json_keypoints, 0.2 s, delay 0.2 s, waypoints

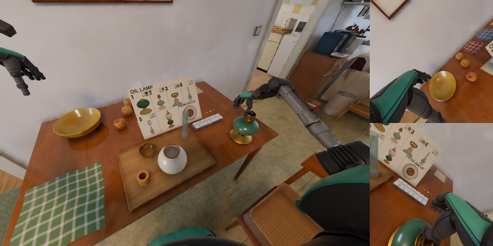R 566 -470 188, 0 0 -100, 97 24 0, 50, tips 17 16 124, 21 82 125, 4 82 125, -12 83 121, -28 85 109. L 655 382 400, 0 0 -100, -100 -9 0, 96, tips 15 12 123, 21 -106 124, 4 -106 125, -13 -107 122, -28 -104 102. Base. Head -15 41. Camera 106 -21 627, 69 -20 -70, -26 -97 2
{"right": {"points": [566.3, -469.8, 307.6, 531.5, -478.2, 187.7, 599.9, -461.0, 187.4], "thumb": [17.2, 16.3, 124.1], "index": [20.8, 81.6, 124.9], "middle": [4.4, 82.0, 124.8], "ring": [-12.3, 83.0, 121.4], "little": [-27.6, 84.8, 109.4]}, "left": {"points": [654.8, 382.0, 520.2, 596.9, 376.6, 400.3, 712.4, 386.6, 400.1], "thumb": [15.1, 12.0, 123.1], "index": [21.1, -105.7, 124.2], "middle": [4.0, -106.2, 125.3], "ring": [-12.5, -106.9, 121.5], "little": [-28.1, -104.4, 102.2]}, "base": [0.0, 0.0, 0.000], "head": [-0.263, 0.715]}

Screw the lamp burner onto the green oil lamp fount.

{"right": {"points": [577.9, -482.8, 307.6, 541.0, -492.8, 187.7, 614.3, -473.5, 187.4], "thumb": [9.9, 11.8, 124.2], "index": [20.7, 81.8, 124.9], "middle": [4.5, 82.5, 124.8], "ring": [-12.3, 83.2, 121.4], "little": [-27.2, 84.0, 109.4]}, "left": {"points": [654.7, 380.7, 519.9, 596.7, 375.4, 400.1, 712.2, 385.3, 399.8]}, "base": [0.1, -0.1, 0.000]}
